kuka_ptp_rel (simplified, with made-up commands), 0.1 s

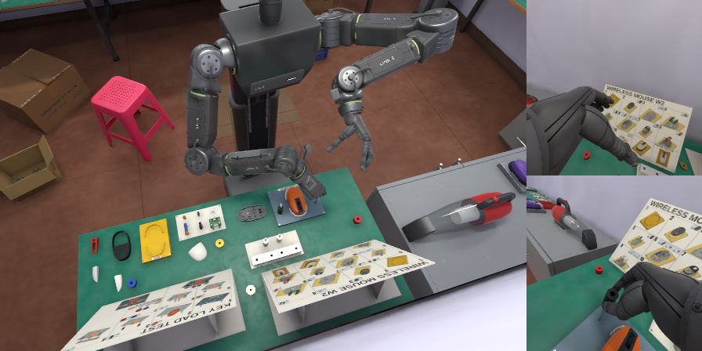R joints 31 25 -52 114 29 -68 52, 462 25 114, -9 38 -92, 96 28 2, 6, tips 13 27 104, 13 52 105, 6 38 52, -8 36 47, -18 35 43. L joints 115 40 -105 133 43 -73 154, 502 36 370, 42 -62 -66, -85 -53 -5, 81, tips 13 10 103, 18 -89 104, 3 -89 105, -11 -90 102, -24 -88 86. Torso joints 788. Base. Camera 823 -335 1028, -46 19 -87, 37 93 0

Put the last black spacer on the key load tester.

R: PTP_REL {A1 -0.23, A2 -0.01, A3 -0.09, A4 -0.22, A5 -0.20, A6 0.35, A7 -0.08}
R: GRIP(0.0)
